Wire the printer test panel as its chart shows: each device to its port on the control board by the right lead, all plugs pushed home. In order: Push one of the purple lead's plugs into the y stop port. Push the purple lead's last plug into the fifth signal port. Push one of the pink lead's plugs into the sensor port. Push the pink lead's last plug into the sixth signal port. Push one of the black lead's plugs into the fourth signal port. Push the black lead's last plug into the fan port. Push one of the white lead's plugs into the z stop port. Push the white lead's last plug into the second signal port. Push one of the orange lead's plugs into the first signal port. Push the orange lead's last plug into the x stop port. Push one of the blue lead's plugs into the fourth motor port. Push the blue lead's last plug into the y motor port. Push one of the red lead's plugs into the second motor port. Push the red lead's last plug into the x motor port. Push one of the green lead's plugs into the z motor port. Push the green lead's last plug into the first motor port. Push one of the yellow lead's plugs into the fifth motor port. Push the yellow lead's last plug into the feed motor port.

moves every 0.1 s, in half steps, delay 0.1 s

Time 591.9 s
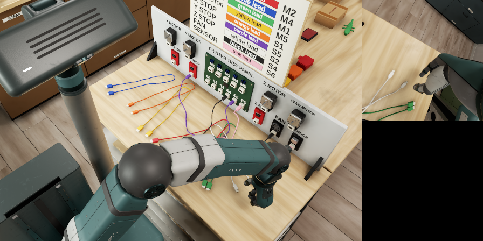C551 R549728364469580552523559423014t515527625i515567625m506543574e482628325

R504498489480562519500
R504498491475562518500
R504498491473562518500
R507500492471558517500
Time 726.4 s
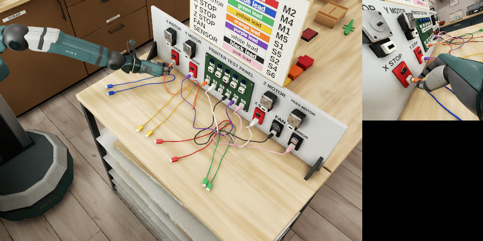C551 R483739516562547563571499430002t515534625i516556626m506544565e347684495

Rt501511497i502488496m500500499
Rt502512497m500500498
Rt501508498i501492498
R500498500t501509497i501491497
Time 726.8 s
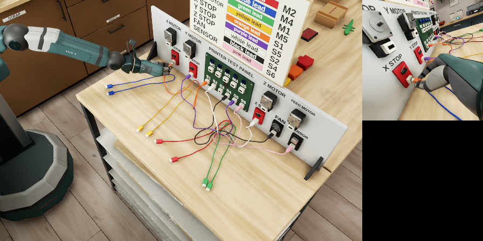C551 R483739516562547563571499430002t515534625i516556626m506544565e347684495

R500496502t502511497i502490496
R500496502502500502500t502512497i502488496
R500496502t502514496i502487495
R502494502t502515496i502486495
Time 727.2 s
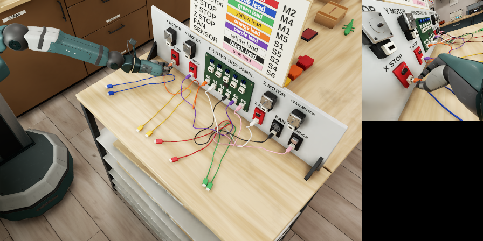C551 R483739516562547563571500430002t515534625i516556626m506544564e347684495

R502494502502500502500t503516495i503484494m500501499
hold
R501496504502500502500i503485494
R503496505503500503500
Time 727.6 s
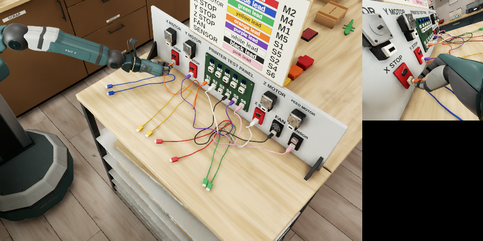C551 R483738516562547563571502429001t514534625i516556626m506545563e347684495

R504496507503500503500
R504498509505500503500
R504498509
R504498509
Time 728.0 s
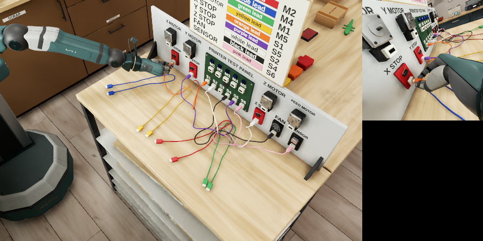C551 R483738516561547564570505429001t513535625i517556626m506545563e347684495

Rt506515495
hold
hold
R504500507507502505500t508519493i503479491
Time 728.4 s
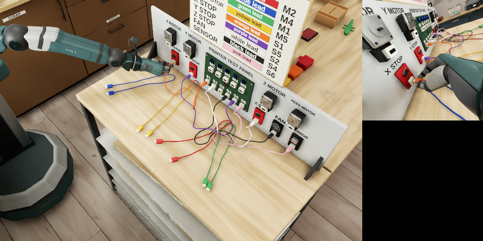C551 R483738517561547564570505429000t513536624i517556626m506545563e347685495

R503500505510504510500t508520493i503477490
R504502507508504508500i504478491
R502502508502500502500
R500500510497496495500
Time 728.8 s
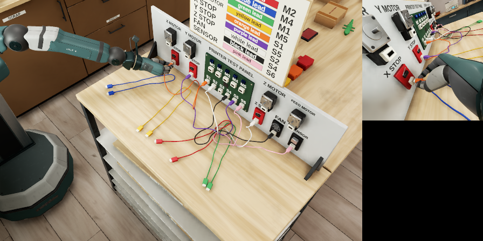C551 R483738517560547565568512428000t513536624i516556626m506545563e347685496

R500498510492494492500
R502496508490494492500
R506494507492496493500
R505496505500500498500
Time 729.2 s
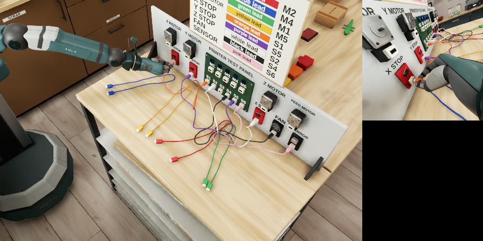C551 R483738517561547564570505429000t514536624i516557626m506545563e347684496

R505500505505502503500
R504502507507502505500
R502502508505502505500t508520493
hold
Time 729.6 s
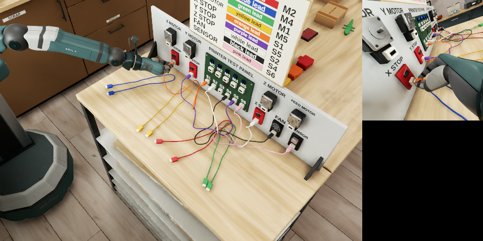C551 R483737517561547564569508428000t514536624i516557626m506545563e347685496

hold
R500500510505502505500t508523491i505474488
R499502515510504508500t509529487i507468484
R501502514508502507500t509530486i507467483
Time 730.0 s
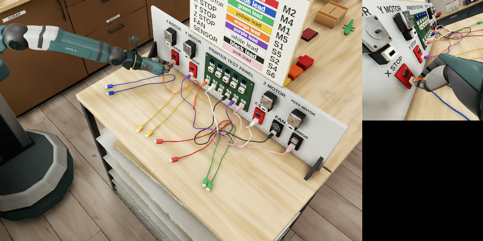C551 R483738517560547565569511428000t515536624i516557626m506545563e347684496

R503504516502500502500
R505502515497496497500i507468483
R507500515492494493500
R507498515492494492500
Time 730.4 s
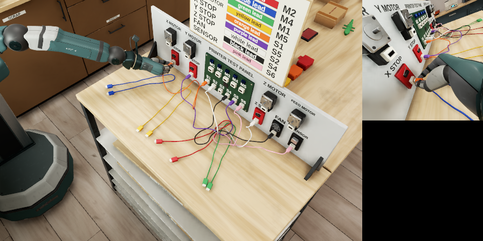C551 R483738517560547565568513428000t515536624i516556626m506545563e347685496

R506498519494496493500
R505500521500498500500
R502502518508502507500
R502504518512504510500
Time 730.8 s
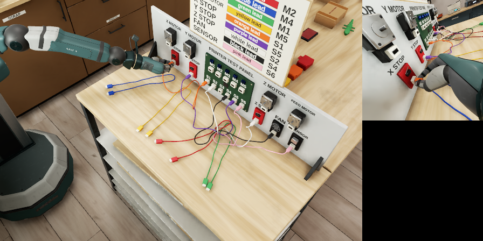C551 R484737518560547565569510429000t516537624i516557626m506545563e347686496

R501506516512504510500
R503504514508502507500
R505502513
R503500514498496498500
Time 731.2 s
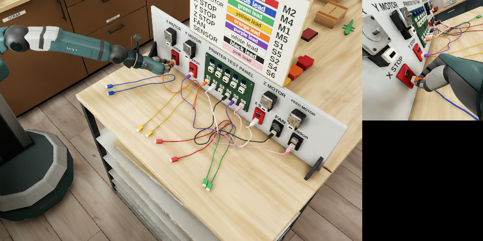C551 R484738518560546566566518427000t516537624i516557626m506545563e347687496

R503502516495496495500
R503502516495496495500
hold
R503502516500498500500t507528487
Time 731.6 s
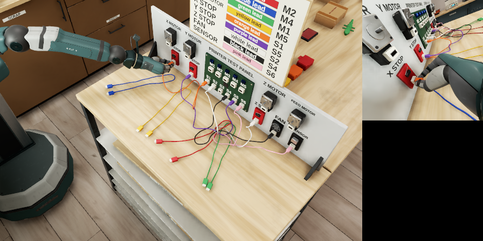C551 R484738518560546565568514428000t516537624i516557626m506545563e347686496

hold
R503502514t505522491i505474488
R500502510497498497500t502508498i502491497
R499502504492496493500t500499500i500501500
R498504500490496492500t500497500i499503500
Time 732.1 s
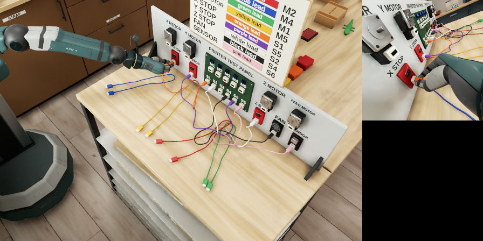C551 R484738518560546565569512428000t516537624i516558626m506545563e347686496

R499504494492496492500t500495500i499504500
R498504492495498495500t500493500i499505499m500498504
Rt500495500i500504499m500499504
R497500497t500498500i500501499m500500506
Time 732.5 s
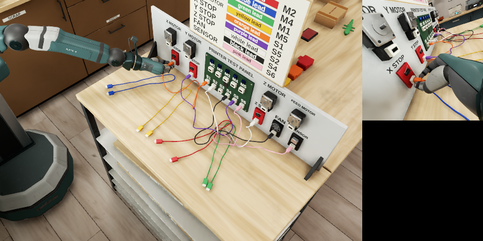C551 R483738518561547564570505429008t516531624i515563626m506544564e347685496

Rm500500503
Rm500498505
Rm500498504
R500498502m500499504
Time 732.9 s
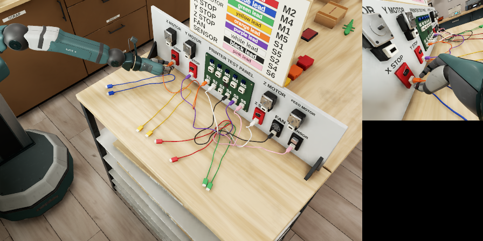C551 R483738517561547564570505429009t516530624i515564625m506544569e347684496

hold
R498498500t499501500m500501502
R490490494
R483480487500502500500t500495500i500505500
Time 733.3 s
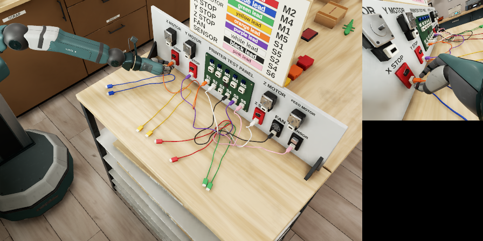C551 R483738517561547564570505429008t516530624i515564625m506543573e347684496

R473472481m500501501
R464468477500502500500t500495500
R449460472494500501500
R432456472484496501500
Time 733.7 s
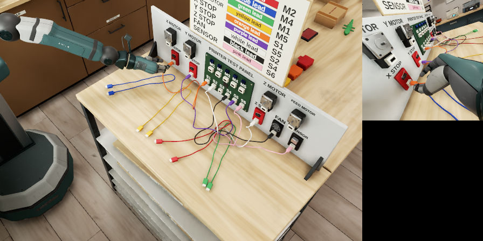C551 R477732513562547563569505428016t515526624i515568625m507544574e345673494

R419462483466486503500
R413472496450476505500
R413482507442470504500
R414490508438468505500
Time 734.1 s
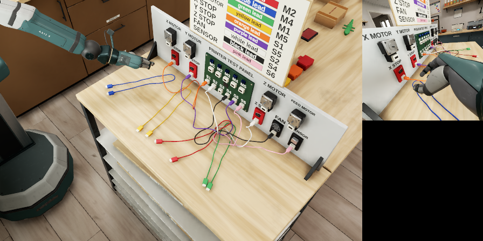C551 R462726509557561556575490435016t515525624i515568625m507544574e335653492

R416500510438466505500
R417506512440466505500
R419506513439464503500
R419504513439462503500
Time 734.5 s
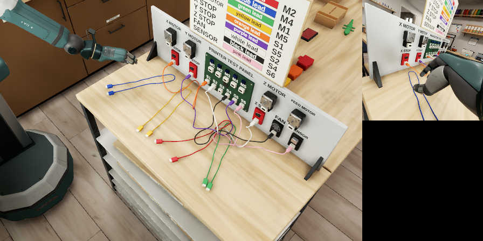C551 R442726509544584533588467467016t515525624i515568625m507544574e325640492

R419504512440462505500
R417502512440460505500
R417500514441460503500
R417500514441458501500
